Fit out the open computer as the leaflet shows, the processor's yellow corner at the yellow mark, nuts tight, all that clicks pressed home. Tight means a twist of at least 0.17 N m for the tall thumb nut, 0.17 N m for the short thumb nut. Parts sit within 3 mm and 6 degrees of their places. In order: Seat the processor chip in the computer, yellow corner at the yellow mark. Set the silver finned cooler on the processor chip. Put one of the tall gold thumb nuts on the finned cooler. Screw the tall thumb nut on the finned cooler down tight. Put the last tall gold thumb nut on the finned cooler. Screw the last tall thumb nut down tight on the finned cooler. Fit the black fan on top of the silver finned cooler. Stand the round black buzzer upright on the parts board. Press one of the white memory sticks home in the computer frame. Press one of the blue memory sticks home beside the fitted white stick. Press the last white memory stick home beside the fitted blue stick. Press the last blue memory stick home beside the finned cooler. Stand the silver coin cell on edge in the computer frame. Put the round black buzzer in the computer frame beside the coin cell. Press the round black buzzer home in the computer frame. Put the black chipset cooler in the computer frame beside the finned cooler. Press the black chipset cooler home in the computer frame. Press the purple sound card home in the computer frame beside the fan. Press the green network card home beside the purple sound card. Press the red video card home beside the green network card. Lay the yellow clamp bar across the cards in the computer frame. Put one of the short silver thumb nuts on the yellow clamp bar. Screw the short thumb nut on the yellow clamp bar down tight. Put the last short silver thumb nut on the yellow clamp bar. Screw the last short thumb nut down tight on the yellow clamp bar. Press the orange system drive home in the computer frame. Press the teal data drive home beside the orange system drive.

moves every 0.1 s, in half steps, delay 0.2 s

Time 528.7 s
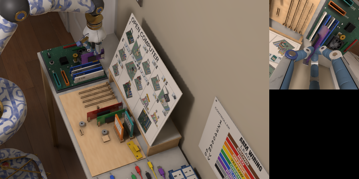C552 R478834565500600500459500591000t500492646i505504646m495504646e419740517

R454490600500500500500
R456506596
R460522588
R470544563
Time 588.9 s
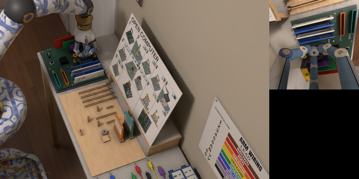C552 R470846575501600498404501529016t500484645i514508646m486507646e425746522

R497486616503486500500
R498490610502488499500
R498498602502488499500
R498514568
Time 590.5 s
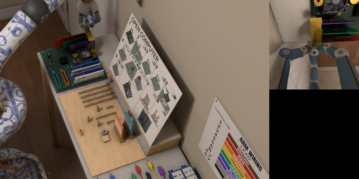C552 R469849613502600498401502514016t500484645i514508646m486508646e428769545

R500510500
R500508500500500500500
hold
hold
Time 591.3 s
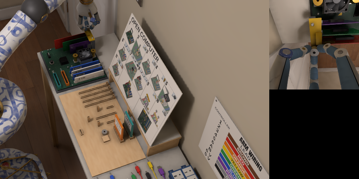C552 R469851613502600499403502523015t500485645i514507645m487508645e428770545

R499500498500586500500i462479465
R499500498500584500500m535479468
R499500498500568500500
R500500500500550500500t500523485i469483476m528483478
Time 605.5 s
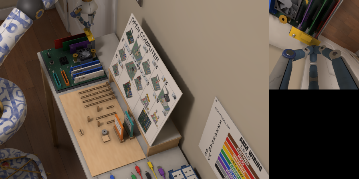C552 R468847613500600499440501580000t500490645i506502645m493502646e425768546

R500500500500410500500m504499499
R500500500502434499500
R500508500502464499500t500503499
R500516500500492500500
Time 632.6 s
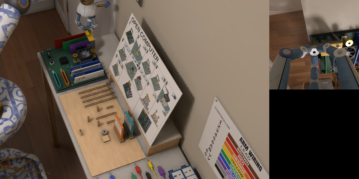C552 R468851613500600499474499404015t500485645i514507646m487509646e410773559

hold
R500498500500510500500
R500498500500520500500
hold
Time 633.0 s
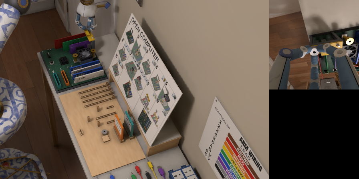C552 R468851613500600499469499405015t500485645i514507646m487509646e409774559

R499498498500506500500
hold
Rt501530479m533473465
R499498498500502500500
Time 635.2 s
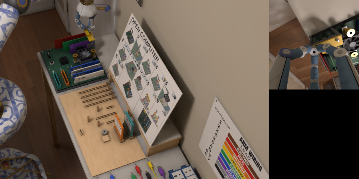C552 R468851613501600499449500414018t500483646i516507647m487510646e409774559

Rt500498499i501502499m498500499
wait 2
Ri501501500m498501500
Rt500499501i501501501m498501501
Ri501501501m498501501
Rt500498501i501501501m498500501
hold
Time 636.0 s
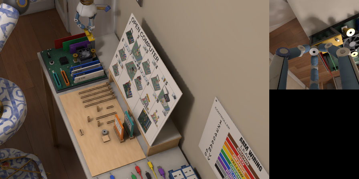C552 R468851613501600499448500414026t500479646i519510647m482511646e408774559

R500492500
R500476500
R500474500500488500500
R500486500500466500500
R500496500500436500500
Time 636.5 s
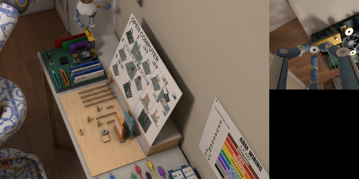C552 R468848613501600499451500413027t500478646i519510647m481511646e409772559

R502498499500408500500i500501500
R502498499500406500500
R500498500500424500500
R500506500500450500500e501502502
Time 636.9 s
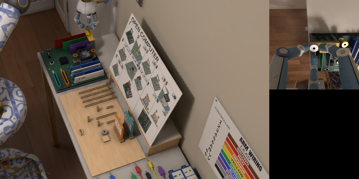C552 R468847613501600499507499400027t500478646i519511647m481511646e410771557

R499516498
R498520501500494500500
R500516500
R502510499t500504500i495497500m504498500
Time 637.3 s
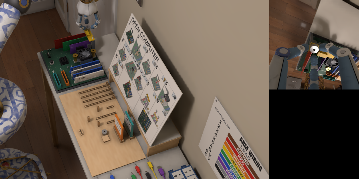C552 R468850613501600499529499404027t500478646i519511647m481511646e410771557

hold
Rt500504500m504498500
Rt500504500i496497499m504498500
Rt500501500i498498499m501499500
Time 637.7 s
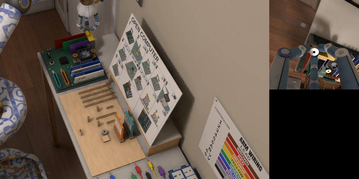C552 R468851613501600499529499404020t500482647i515509647m484509647e411772558

Rt500513494i482489489m517490490
Rt500525485i468481475m531482476
Rt500531478i461478464m537479465
Rm537479466
Rt500528481i464479468m535480469
Rt500523486i470482476m529483477
Rt500521488i472482478m528484479
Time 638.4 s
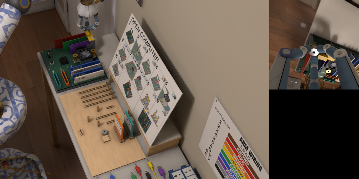C552 R468851613501600499529499404016t500484645i513508646m486508646e410772558

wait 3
R497496500
hold
Rt500523486i469482475m530483477
Rt500526483i466481471m533481472
Rt500529480i463479466m536479468
R498494501500504500500t500530479i462478464m537479466
R500494500500518500500
R499496498501532502500m537478465
R499496498501540502500
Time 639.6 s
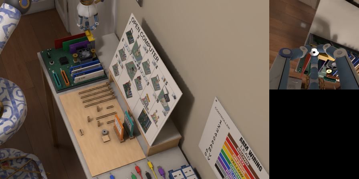C552 R468851613501600499524499403015t500485645i514507646m487509645e410772558

R500494500500538500500i460481464m535476466
R500494500500524500500
hold
Ri458483463m532473466
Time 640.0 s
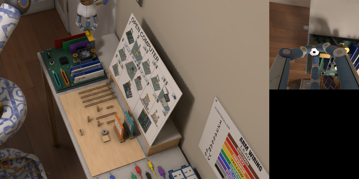C552 R468851613501600499499499400015t500485645i515505646m490511645e410773558

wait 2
R500496500500502500500i458484463m532472466
R500496500500504500500
R500496500500504500500
R499496498500504500500i458485463m531471466
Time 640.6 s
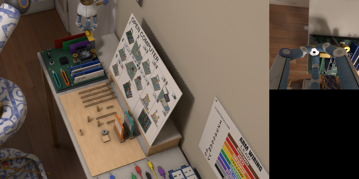C552 R468851613501600499498499400015t500485645i515505646m489511645e410773558

R499496498500504500500
R500496500500504500500
R500496500500506500500t501529480i457486463m531471466
hold
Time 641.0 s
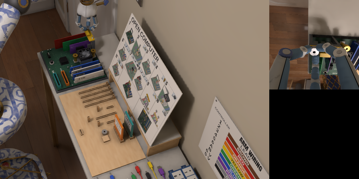C552 R468851613501600499496499400015t500485645i515505646m489510645e410773558

hold
R500496500500502500500t501529480i456487463m531470466
R500496500500504500500
Rt501529480m530469465
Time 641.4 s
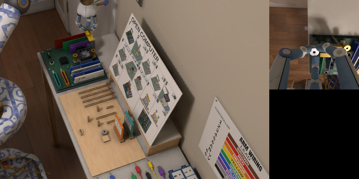C552 R468851613501600499494499400015t500485645i515505646m489510645e410773558

hold
hold
Rt501529480i457488463m531468465
R497496500500504500500
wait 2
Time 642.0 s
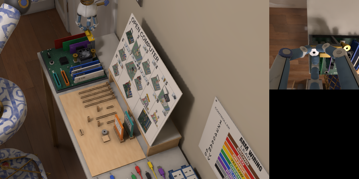C552 R469851613501600499493499400015t500485645i514505646m488510646e410773559

Rt501529480i457489463m531468464
Rt501529480m531467464
Rt501529480i456490464
Rt501529480
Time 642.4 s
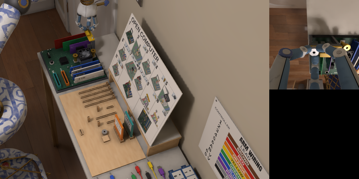C552 R469851613501600499492499400015t500485645i513506646m487510646e410773559

Rt501529480
Rt501529480
Rt501524486i472484477m529474472
R497496500501504502500t500508496i489494494m510490494
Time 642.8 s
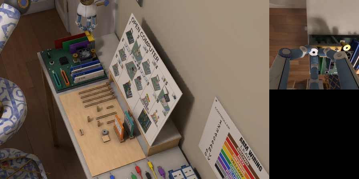C552 R469851613501600499492499400015t500484645i506514645m487509646e410773558

Rt500499500i501500500m501500500
Rt500499500i501501500m499500500
Rt500499500i501501500m498500500
Rt500498499i501501499m498500499
Rm498500499
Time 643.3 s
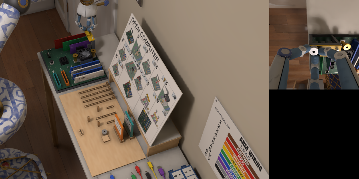C552 R468851613501600499491500400020t500482646i509515646m486511646e409772558

hold
Rt500501500
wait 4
R500500500i499500499
R500502500
hold
R500500500
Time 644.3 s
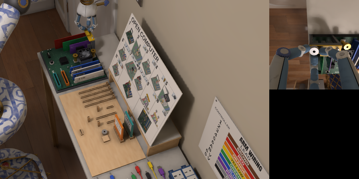C552 R468851613500600499491499400022t500481645i510516644m484510645e410773558

Ri499500500
R500496500
R500484500
R500472500i499499500
R499470498i502499501m499500501
R500476500t500498501i507498502m498500501
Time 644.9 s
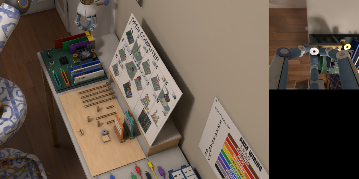C552 R468849613500600499491499400022t500481645i509516644m484510645e410772558

Ri508497502
R502496499t500497501i507497501m498500500
hold
hold
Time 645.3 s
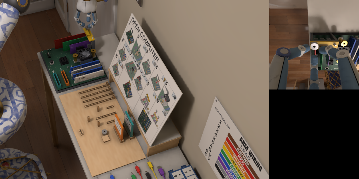C552 R468845613500600499491500400025t500480646i515513646m482510646e410771557

Ri502499500
hold
R500498500
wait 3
R500508500500478500500
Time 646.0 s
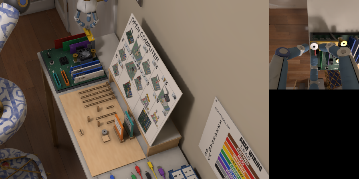C552 R468845613500600499491499400028t500478646i519511646m481511646e410771557

R500516500500456500500
R500512500500448500500
R499504498500452500500
R499508498500470500500
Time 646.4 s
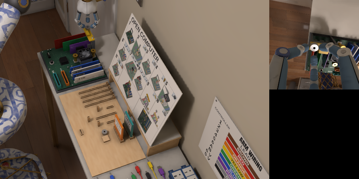C552 R468847613500600499516499401028t500478646i519511646m481511646e411771557

R500518500
R500520500500498500500
R500514500t500502500i498499500m502499500
R500506500t500504500i496498500m504498500
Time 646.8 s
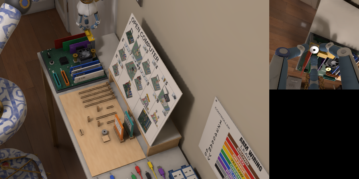C552 R468850613500600499529499404028t500478646i519511646m481511646e411772557

hold
Rt500504500i496498500m504498500
Rt500504500i496498500m504498500
Rt500502500i500501500m500501500
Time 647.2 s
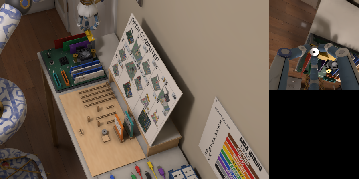C552 R468851613500600499529499404020t500483647i516509647m485509647e411772557

Rt500512494i484491491m515491491
Rt500524486i470482477m530483477
Rt500532477i461477463m538478464
Ri462478464m537479465
Ri462479465m536479466
Rt500529479
hold
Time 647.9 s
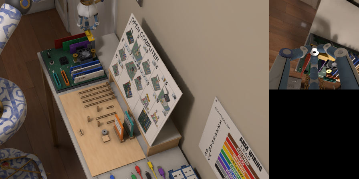C552 R468851613500600499529499404015t500485645i514508646m487508645e411772557

hold
hold
R502496499
R502494499
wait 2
R502494499500518500500
R502494499500534500500
R502494499500542500500
R502494499502540499500
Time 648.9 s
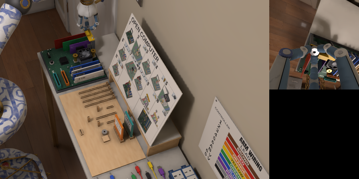C552 R468851613500600499521499402015t500485645i514507646m487508645e411772558

R502494499502526499500
Rt500529480i460483465m533475467
hold
Ri459485465m532473467
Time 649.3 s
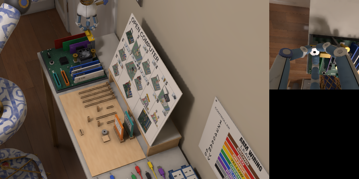C552 R468851613501600499499499400015t500486645i516504645m489511645e410772558

hold
hold
R500496497500502500500
Ri459486465m532472466
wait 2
R502494499500502500500
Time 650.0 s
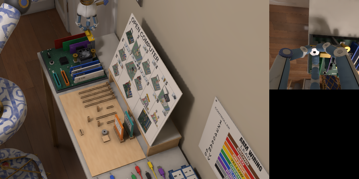C552 R468851613501600499498499400015t500485645i515506645m488510645e410772558

Rt501529480i458486464m532472466
R500496497500502500500
hold
R500494497500502500500
hold
Rt501529480i458487464m532471466
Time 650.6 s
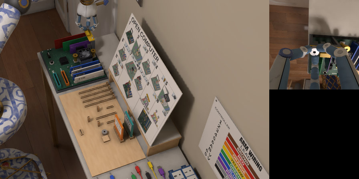C552 R468851613501600499498499400015t500485645i515506645m488510645e410772558

R500496497500502500500
hold
R500494497500504500500
hold
R500496497500502500500t501529480i458488464m531470466
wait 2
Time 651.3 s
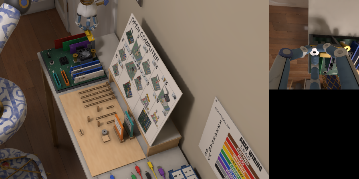C552 R468851613501600499497499400015t500485645i515506645m488510645e410772558

hold
R500494497500504500500
hold
hold
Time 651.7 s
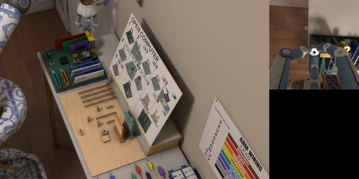C552 R468851613501600499497499400015t500485645i514506645m488509645e410773558

R500496497500508500500t501529481i457489465m532470465
R500496497500514500500t501529480
hold
hold
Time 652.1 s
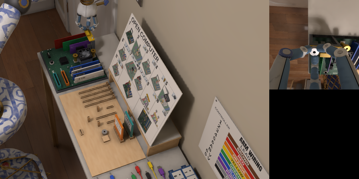C552 R468851613501600499493499400015t500485645i514507645m487509645e410773558

Rt501523486i465487473m529476473
Rt500508496i487496494m510491494
Rt500499500i500501500m500500501
Rt500499500i501501500m499500500
Rt500499500i501502500m499500500
